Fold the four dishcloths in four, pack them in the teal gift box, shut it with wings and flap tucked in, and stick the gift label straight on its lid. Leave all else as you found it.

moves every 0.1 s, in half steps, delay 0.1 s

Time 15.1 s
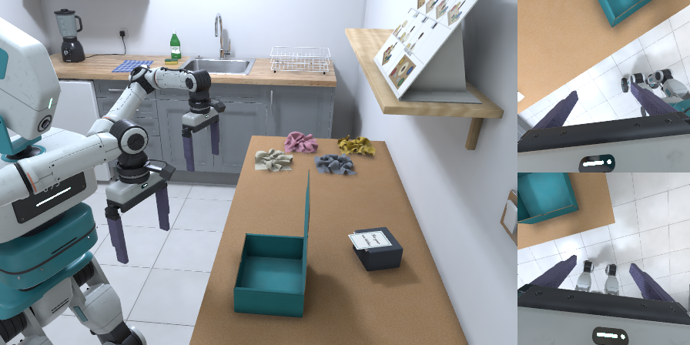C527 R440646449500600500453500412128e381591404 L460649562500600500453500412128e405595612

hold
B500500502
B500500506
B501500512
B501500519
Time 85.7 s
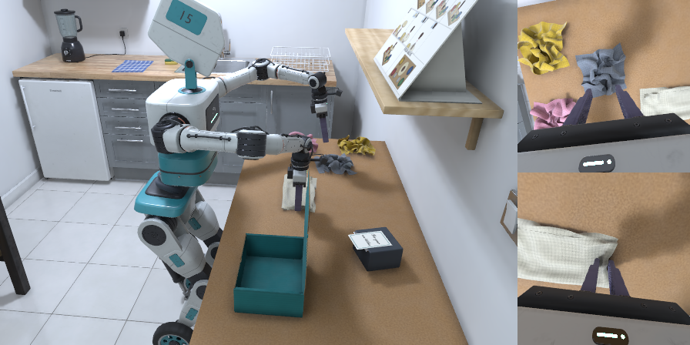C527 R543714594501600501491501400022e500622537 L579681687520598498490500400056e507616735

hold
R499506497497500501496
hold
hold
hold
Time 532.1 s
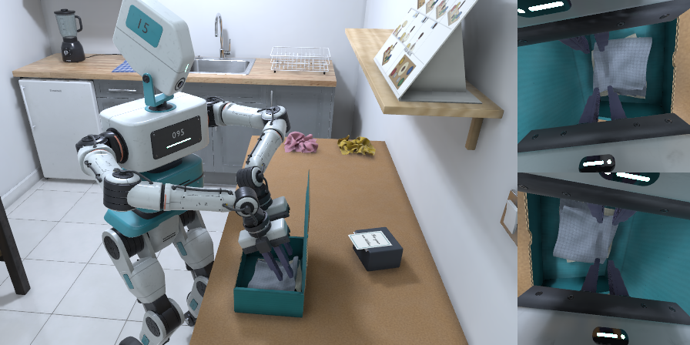C527 R525695479541591501591460492020e424624472 L526696504540591491409540508020e519620581

R464450506503500514500e493464500 L471448513501500514500
R456448506504500517503e492458502 L466446517500500516500
R454446507505498519500 L464444520498500518500
R453448508505498519503 L463446522500500519500
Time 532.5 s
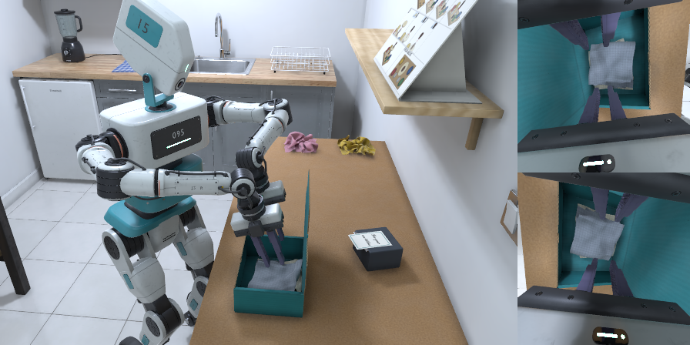C527 R516684480531595503595469491030e421617472 L519684508530595490405531508020e521615585

R455452508505500519500 L467450520500502519500
R458456507504500517503 L469456516500502519500
R468466506503500514500 L477466514501500514500
R477478503503500511500 L484476511501500510500
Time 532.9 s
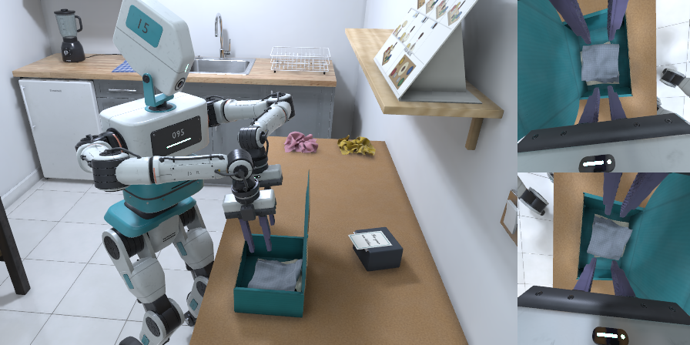C527 R507673482519598506598482491036e420611472 L512674512516598490402517509020e523611590

R489490503 L490488505
R497496501
hold
L500500500
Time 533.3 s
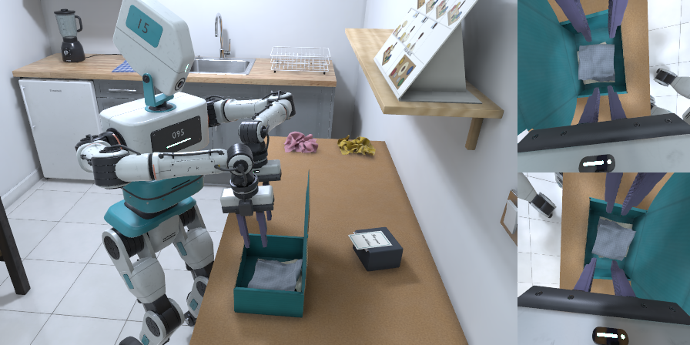C527 R505671482515599507599486491036e420609473 L510671513513599490401514509020e524611591

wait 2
R492500505499500502500 L496500514501500503500
R484498514 L492498528501500503496e511492523
R479496520498500503500 L491496541502500504500
R474494524499500506500 L490496550502500504494
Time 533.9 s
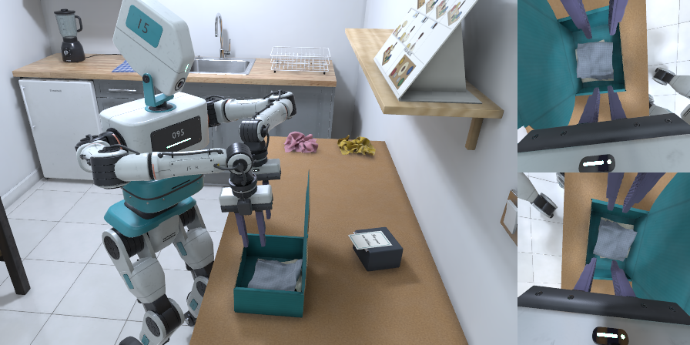C527 R503671483514599507599486491036e419609472 L509671516512599490401513509020e525610593

R470496526499500506500 L492498556501498506500
R467494531497500505500e482482498 L493498561503500507500
R463492534497500505500e482480498 L493496566506500506500
R460492534499500506500e485484498 L493496566504500505496
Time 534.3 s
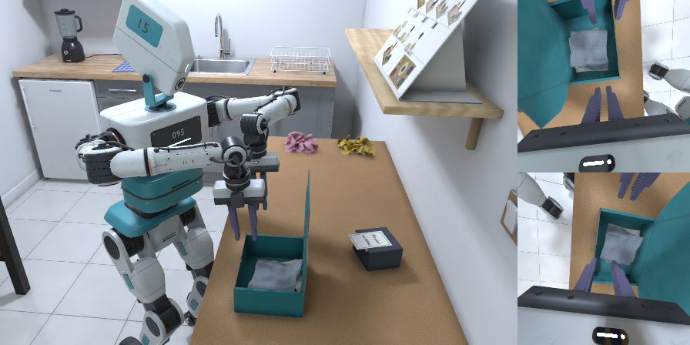C527 R497670489511599505599490491036e416606472 L507671528509599491401509509014e530610603

R460494534499500506500e485486498 L497498562504500505500
R460496534499500506500e488486500 L503502560504500505500
R462494535498500508500 L507502561504498505500
R462492535498500508500 L515504561
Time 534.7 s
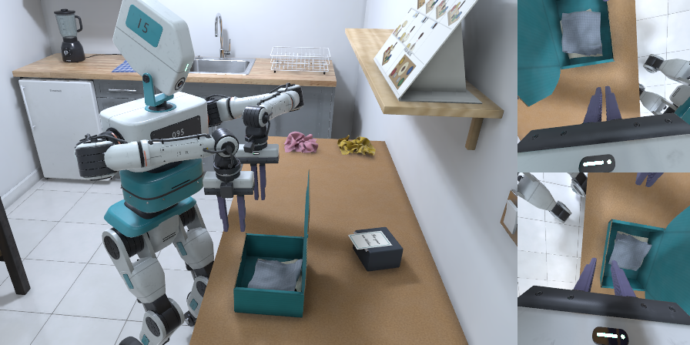C527 R488669497507600503599493491036e412603471 L507670542505600494401506509009e533610614

R464494532499500506500 L521506562504498505500
R466494528500500504500 L529510564504496505503
R473494525500500504500 L535512566505494503503e504510570
R477496521498500503500 L539512566503496502503
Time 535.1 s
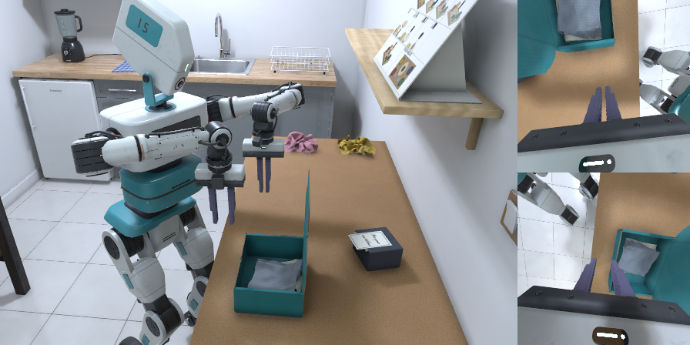C527 R480667504503600501600498491036e410600471 L511671555502600496400503507009e535613628

R482498517498500503500 L540512562503496502494
R485498512 L539514559503494502488
L537512551504494500500
L534510544504496500500
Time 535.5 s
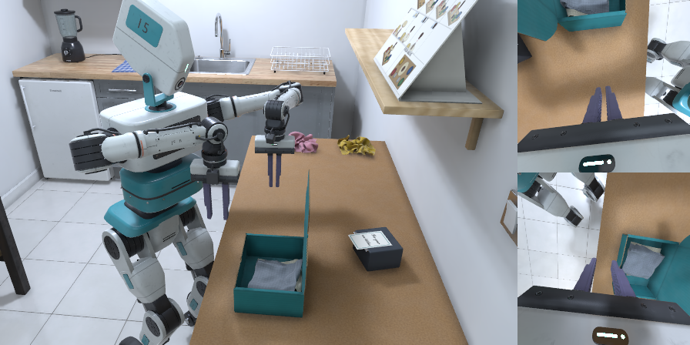C527 R476666508501600500600499491036e410599472 L519674569501600498400501503000e535617644

R500500500 L526510535
L520508524502498501500
L512504512
hold
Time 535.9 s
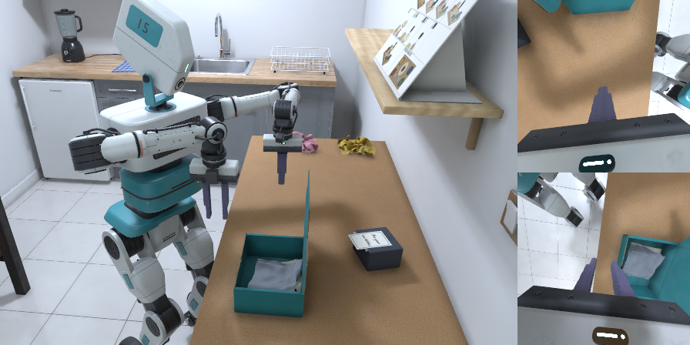C527 R476666508500600500600500491036e409599472 L525676577500600500400500501000e533620651

hold
B500500501
B501500507
B503500519
R502500501 L500500500500498500500 B504500532
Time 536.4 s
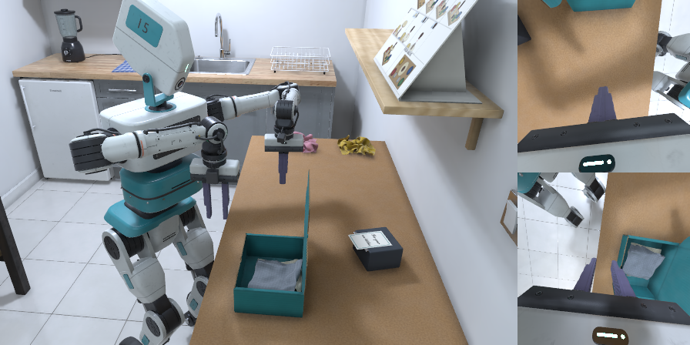C527 R476666508500600500600500492036e411599472 L526676578500600500400500500000e533620652

L501500503 B506500544
B507501554
R502500501 B508501563
B509500570
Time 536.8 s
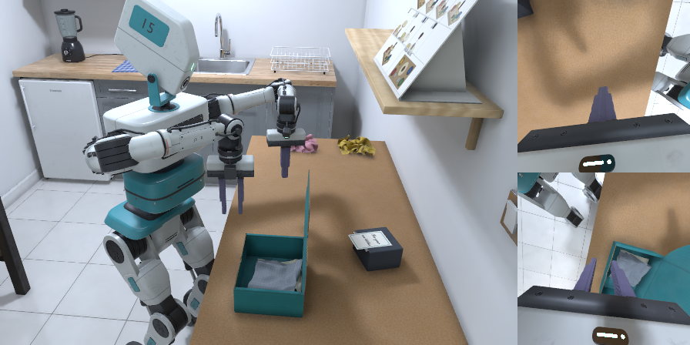C527 R488666516500600500600500505036e428599471 L529676592500600500401500486000e526620666

B510500573
R500500500 L500500500 B510501574
B510501573
B509501569
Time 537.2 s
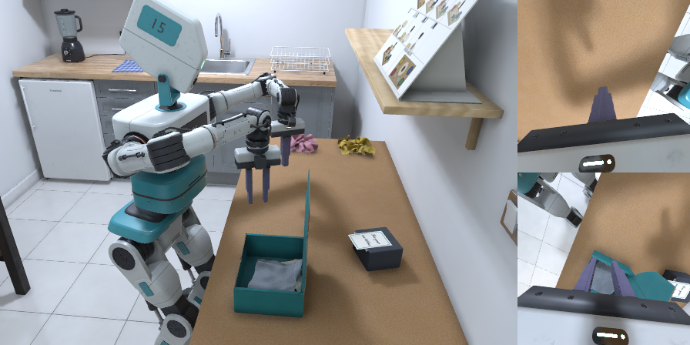C527 R507666532500600500596500526036e457599476 L529676615500600500406500465000e510620687

B508500562
R498500499500500500500 B507500554
B506500544
B504500532
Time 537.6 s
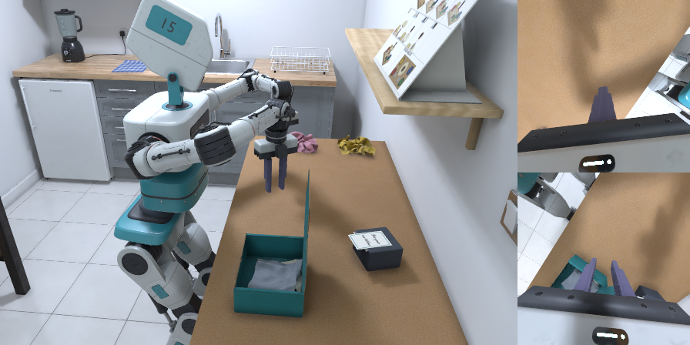C527 R519666550500600500590500544036e482599485 L526676635500600500415500448000e493620703

R501500498 B502500519
R499500497 L499498497
R499500497
L501500498
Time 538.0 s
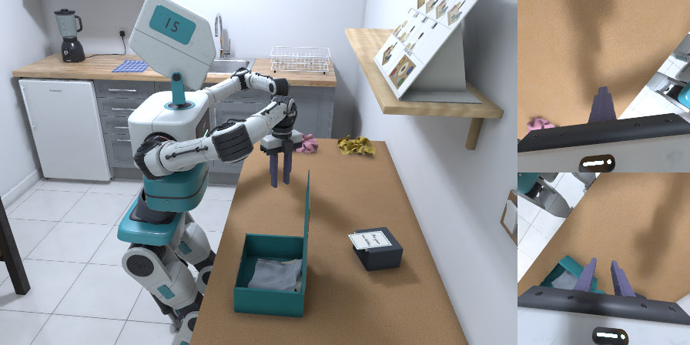C527 R523666556500600500586500550036e490599489 L523676642500600500418500442000e487620707

hold
hold
hold
R503504499500504500500 L503504511
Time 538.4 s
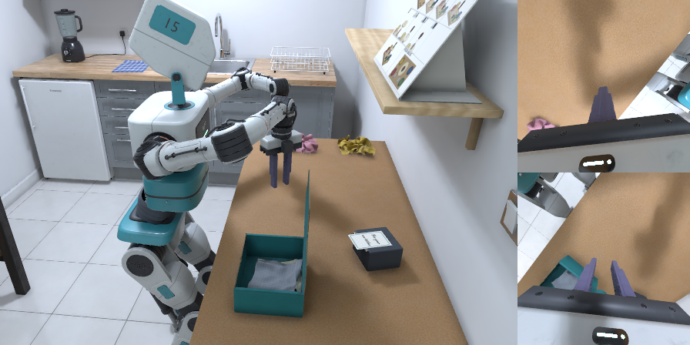C527 R523666556500600500587500550036e489599488 L524676642500600500418500442000e487620707

R503508499500508500500 L504506521
R504512500500510500500 L505510531500498500500
R504514500500514500500 L508512537
R506516499500516500500 L509514543
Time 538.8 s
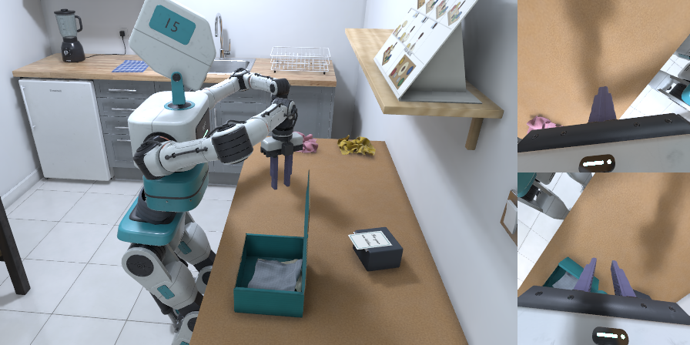C527 R524668556500600500590500545036e490600488 L524678647500600500419500442000e484621709

R507516500500518500503 L508514547
R507518500500520500500 L510516553500498500500
R508520498500520500500 L510516556
R508522498500520500500 L510518560500498500500
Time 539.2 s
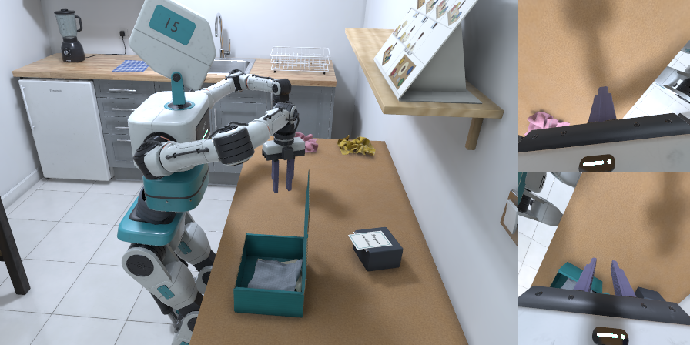C527 R525672556500600500595500531036e491601489 L527681658500600499419500441000e478624713

R508522498500522500500 L511520563
R509522501500522500500 L511520566503498499500
R509520501500522500500e503500507 L513520567503496499500
R508520498500520500500 L513520567
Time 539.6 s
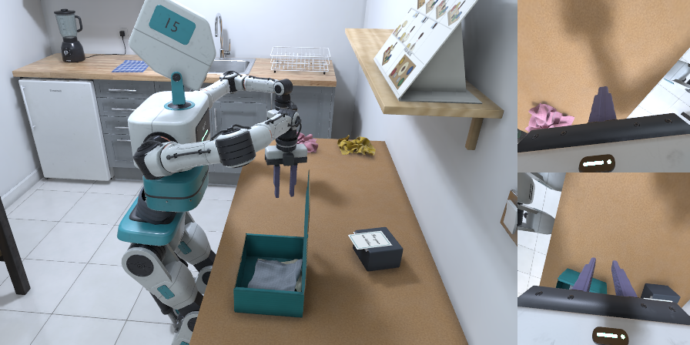C527 R527677556500600500599500515039e492603489 L529686672500600500420500440000e471626717

R508518498500518500500 L514520569500498500500
R507518500500518500500 L512520568500498500500
R504518500500518500500 L513520567
R504516500500514500500 L513520567501498498500
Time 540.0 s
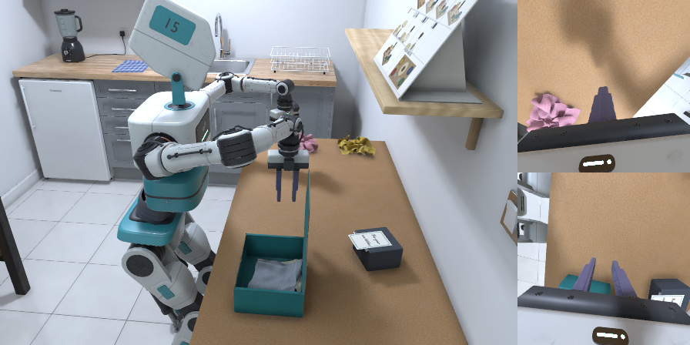C527 R529681555500600500600500501039e492604490 L532690687500600499421499438000e465628719

R506512499500512500500 L512520564
R506508499498510499500 L513520562500496500500
R503506499498506499500 L512518561
L510518556e497498501
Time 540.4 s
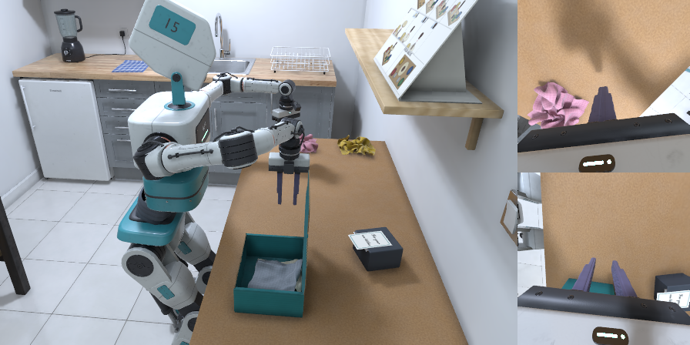C527 R529684555500600500600500492039e493605491 L535695701499600499422499437000e462630720

L510516553503498499500e498496499
L508514547e501500498
L509514543
L508512537
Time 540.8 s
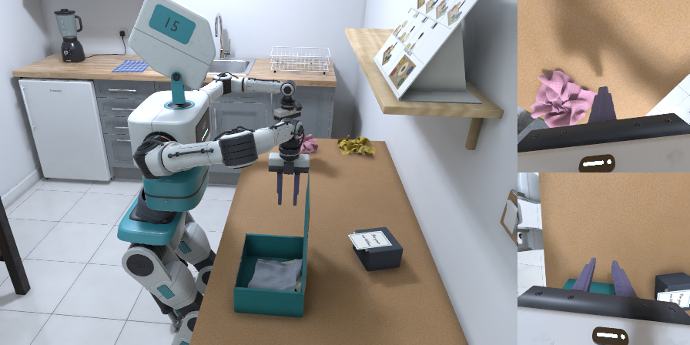C527 R529684555500600499600500492039e493604491 L536698712499600500423499436000e462629720

L507508530501498498500
L505506522
L504504517
L501502510500500500500
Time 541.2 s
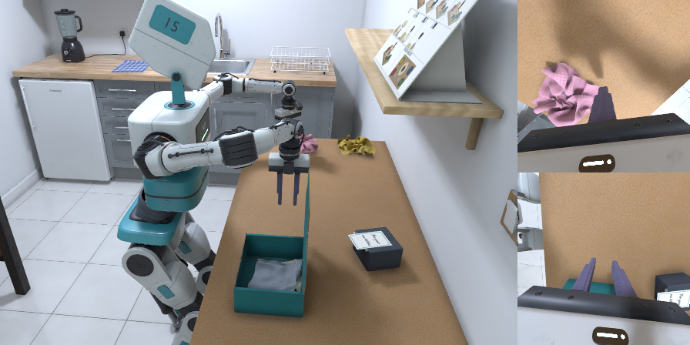C527 R529684555500600500600500492039e493604491 L538700718500600500424500435000e463630720

hold
hold
L503512507
L507524516
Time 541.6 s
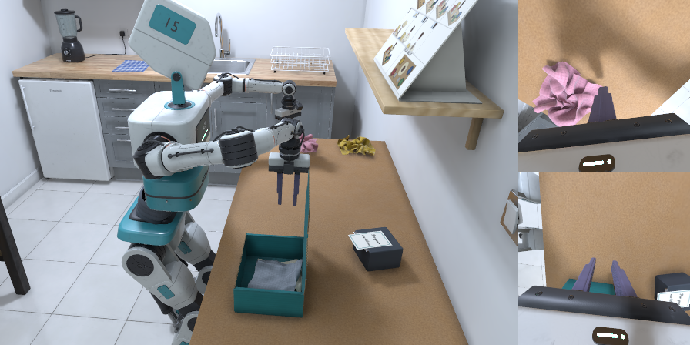C527 R529684555500600500600500492039e493604491 L538700719500600500424500436000e463630720

L507532519
L509534520
L506534518
L506532513
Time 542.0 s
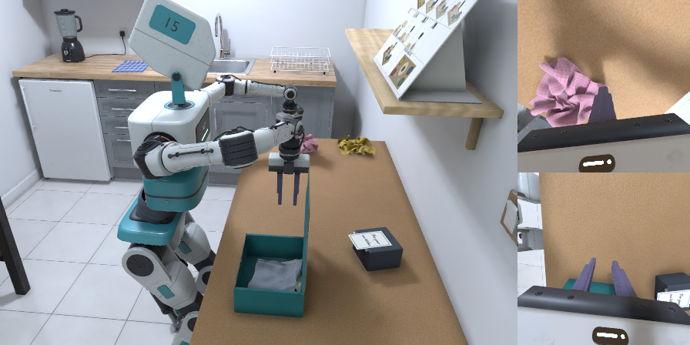C527 R529684555500600500600500492039e493604491 L540707723500600500424500436000e465631720

L503526507
L501520503
L499516502
L500512500
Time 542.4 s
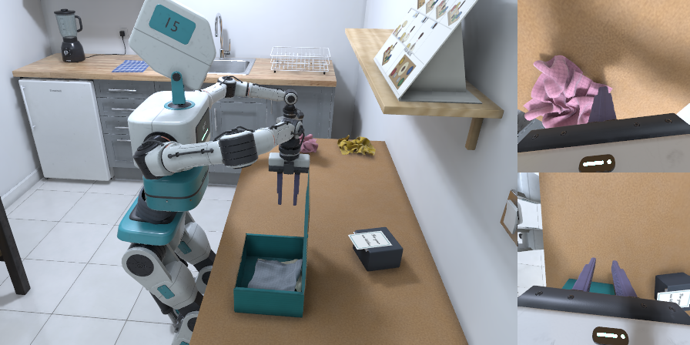C527 R530684555500600500600500492039e493604491 L540713724500600500424500436000e466632719

L499506494
L498502487
L500502474e501494503
L499502460e502492501
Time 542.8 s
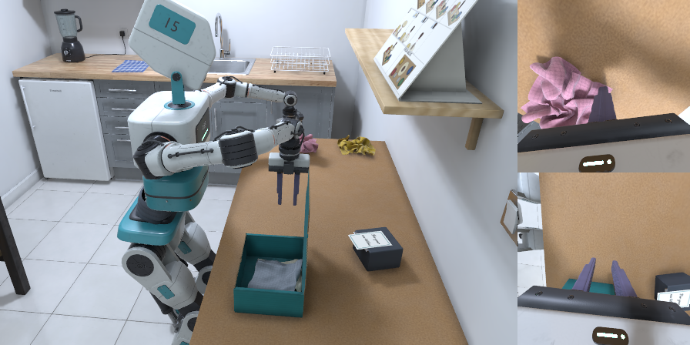C527 R529684555500600500600500492039e493604491 L540714723500600500424500435000e466633719

L496502441
L495502429499502502500
L494502421
L496502418500502500500
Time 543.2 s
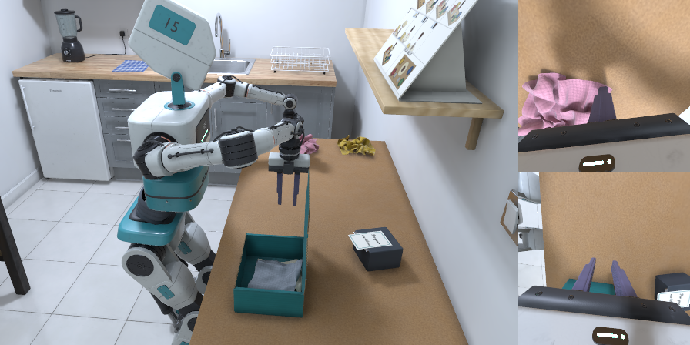C527 R529684555500600500600500492039e493605491 L539714710500600500423500436000e466632719

L496502418
L496502418497502501500
L497502414497504501500
L498502412
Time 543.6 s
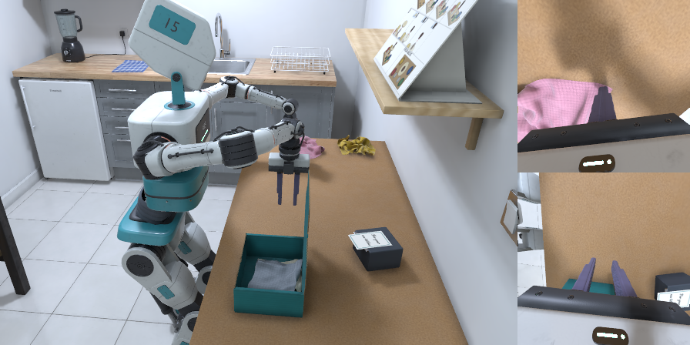C527 R529684555500600500600500492039e493605491 L538714692500600500422500437000e469632718

L498502407e535498484
L496502404499502502500e540494480
L497502402
L498502400500504500500
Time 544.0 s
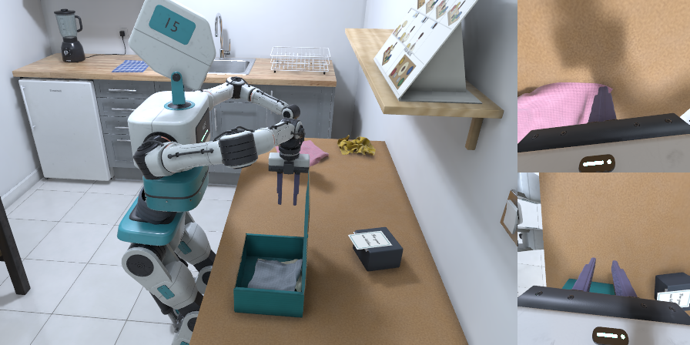C527 R529684555500600500600500492039e493604491 L538714672500600500421500438000e476632715

L498502400
L496502399
L498502400497502501500e556500455
L500502401
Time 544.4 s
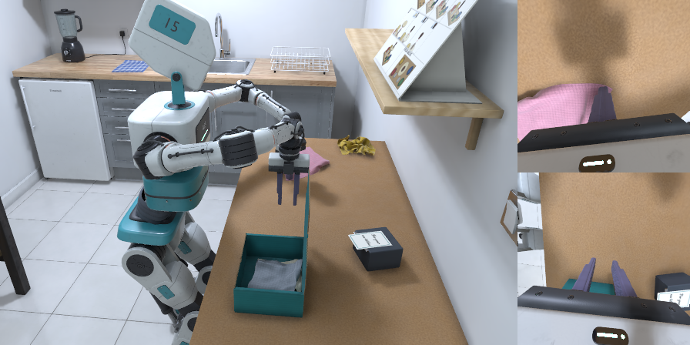C527 R529684555500600499600500492039e493604491 L537714650500600501420501440000e487633707

L499502403500502500500
L497502405500502500500
L499502410497502501500
L498502415497502501500e542498443
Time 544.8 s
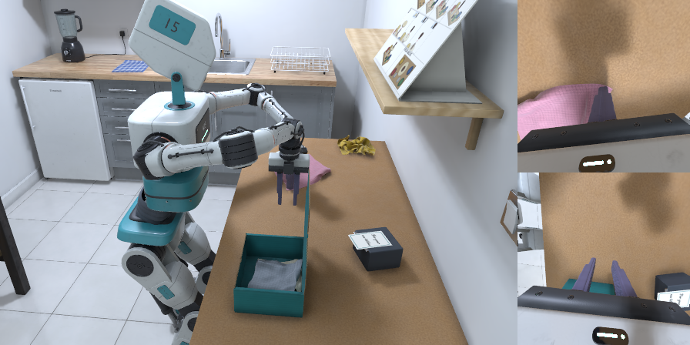C527 R529684555500600499600500492039e493605491 L537714630500600501419500441000e499633695

Re498498499 L499502417498502499500e538498439
L499502422500502500500
L501502430
L501502437
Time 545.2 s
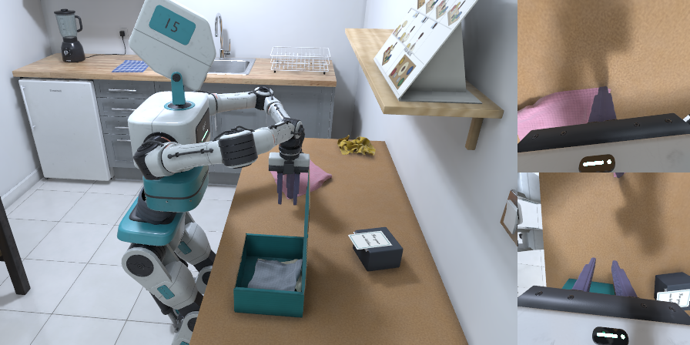C527 R529684555500600500600500492039e493604491 L537714612500600501419500442000e508633682

L500502443
L498502450498502499500
L500502458
L500502462
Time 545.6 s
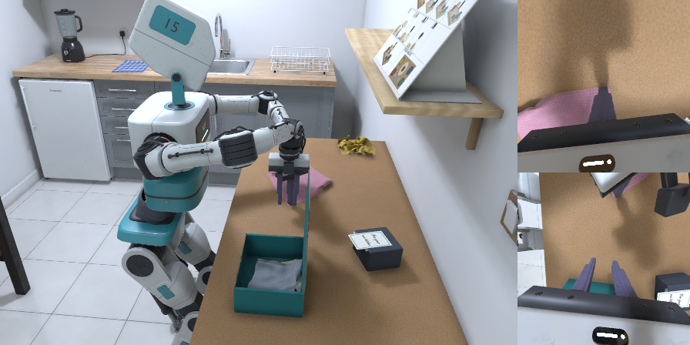C527 R529684555500600499600500492039e493604491 L536714601500600501418500442000e513635672

L500502465
L500502469
L501502479
L501502487
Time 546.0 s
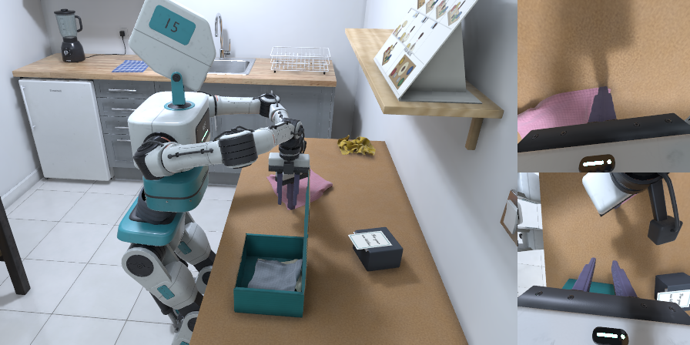C527 R529684555500600500600500492039e493604491 L536714594500600501418500443000e514635665

L501502491
hold
L502500501
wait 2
R501504506 L501492503500500500510e500486504
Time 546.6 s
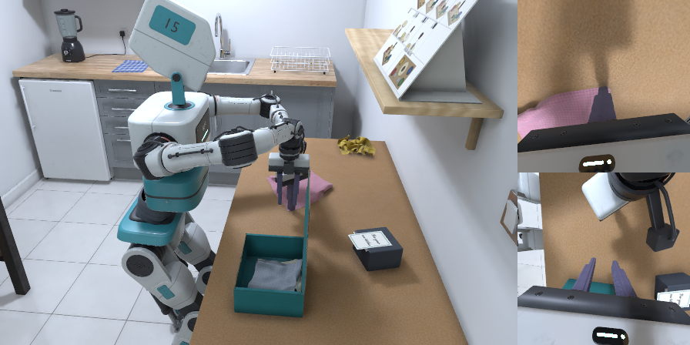C527 R529684555500600500600500492039e493604491 L536714592500600500418500443000e515636663

R502506513502498501500 L501482503500500500508e500484504
R503510518500494500500 L501474506e500486504
R503512523500492500500 L500470507500500500509
R501512524500492500500 L495470516500502500500
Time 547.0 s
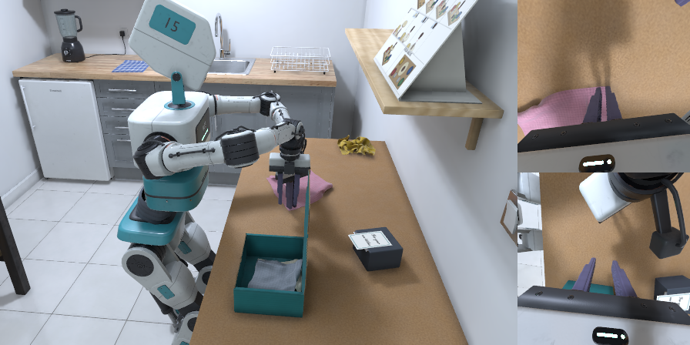C527 R530685557500600500600500494039e494605493 L536710593500600500418500443010e515633664

R503512525500492500500 L489472529500504500512
R503514530500490500500 L485472547500506500500
R503516533500488500500 L481472561500508500506
R505516534501488498500 L478474571500510500500
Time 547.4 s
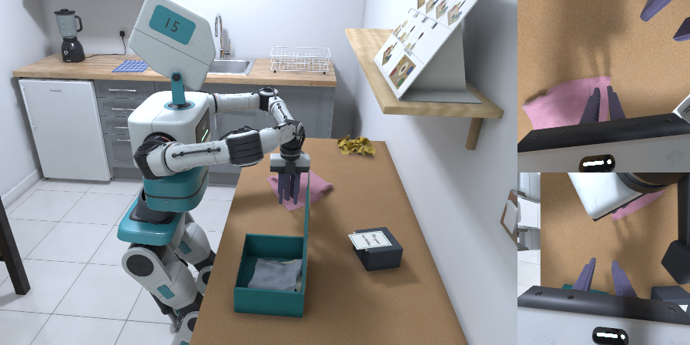C527 R530688563499600500600501501039e497607498 L534704599500600500417500445018e513630671

R505518534501490498500 L476478574499512502506
R504518535500488500500 L475484571501512503500e465486565
R505518538500488500500 L474490566502510501500
R506518536500488500500e511506535 L475496560502510501500
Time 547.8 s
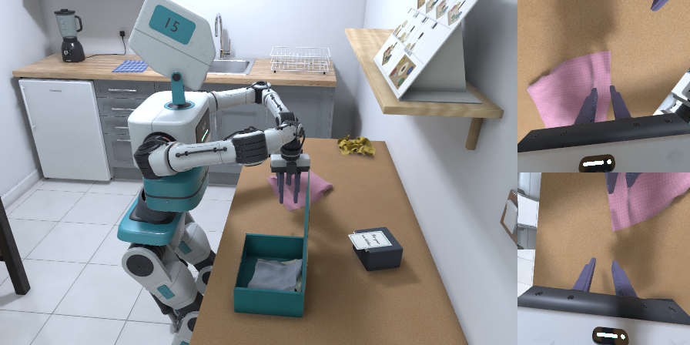C527 R531692571500600500600500510039e501610504 L529699615500600499412500452030e506627686

R504518535500488500500 L477500556502508501503
R504518535501488498500 L475504555502508501500
R505516534501490498500 L474504554500508500500
R505514531500490500500 L474504554500508500500
